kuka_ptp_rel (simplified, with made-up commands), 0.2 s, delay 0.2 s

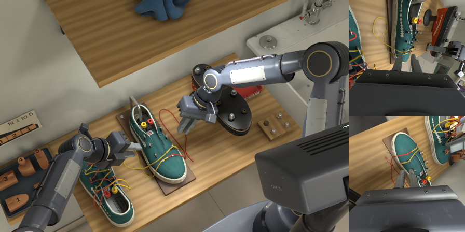R joints 10 38 21 102 -7 40 32, 471 -71 942, 2 48 -88, 35 82 46, 12. L joints 45 53 59 100 -26 49 -162, 477 99 957, 0 -71 -71, 0 -71 71, 22. Torso joints 538. Base. Camera -103 317 2135, 45 -28 -85, -52 -86 1

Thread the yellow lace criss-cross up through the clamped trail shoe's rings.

R: PTP_REL {A1 -2.19, A2 -0.77, A3 -4.45, A4 0.57, A5 6.18, A6 0.11, A7 14.65}
